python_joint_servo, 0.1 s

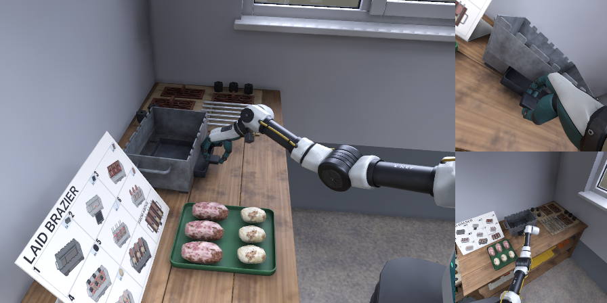R joints 64 23 44 39 -62 -35, 726 -410 844, 19 6 -98, 95 25 20, 33, tips 16 23 124, 24 71 126, 7 71 125, -10 43 56, -22 41 51. Torso joints 256. Base. Camera 312 502 1561, 31 -76 -57, -92 -39 3
arm.servo_j([1.116, 0.400, 0.765, 0.683, -1.079, -0.617])
arm.gripper.move(0.033)
arm.move_thumb(0.016, 0.023, 0.124)
arm.move_index(0.024, 0.071, 0.126)
arm.move_middle(0.007, 0.071, 0.125)
arm.move_ring(-0.010, 0.043, 0.056)
arm.move_little(-0.022, 0.041, 0.051)
torso.move(0.256)
base.move(0.000, 0.000, 0.000)

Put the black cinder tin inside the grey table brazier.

arm.servo_j([1.114, 0.402, 0.768, 0.689, -1.075, -0.619])
arm.gripper.move(0.041)
arm.move_thumb(0.016, 0.018, 0.124)
arm.move_index(0.024, 0.075, 0.126)
arm.move_middle(0.007, 0.075, 0.125)
arm.move_ring(-0.010, 0.042, 0.056)
arm.move_little(-0.021, 0.041, 0.051)
